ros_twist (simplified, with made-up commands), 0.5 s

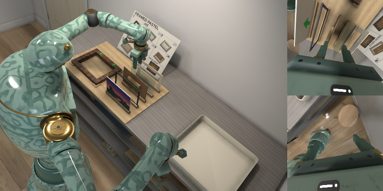R 362 -438 281, 0 1 -100, 1 -100 -1, 110. L 535 185 231, 1 -1 -100, 80 60 0, 45. Base. Camera 85 -730 1162, 33 56 -76, 92 -36 13

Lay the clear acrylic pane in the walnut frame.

right_twist: {linear: {x: 0.000, y: 0.000, z: 0.000}, angular: {x: 0.00, y: 0.00, z: 0.00}}
right_gripper: {position: 0.110}
left_twist: {linear: {x: 0.052, y: 0.081, z: -0.044}, angular: {x: 0.00, y: 0.00, z: -0.38}}
left_gripper: {position: 0.045}
cmd_vel: {linear: {x: 0.000, y: 0.000}, angular: {z: 0.000}}
